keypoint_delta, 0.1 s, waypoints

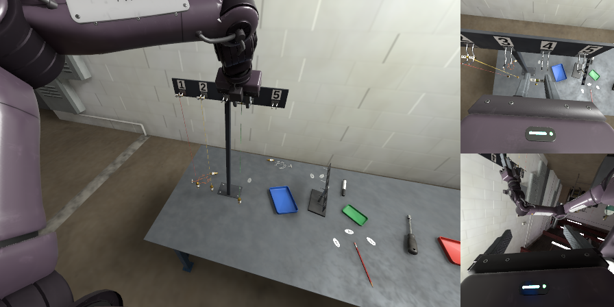R 193 27 70, -75 7 66, -61 30 -73, 110. L 35 247 502, 13 84 52, 97 0 -26, 29. Base. Head 15 42. Camera 889, 0 67 74, 100 0 0

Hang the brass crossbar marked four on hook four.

R499500500501500499501500499 L518500511493500502511500498
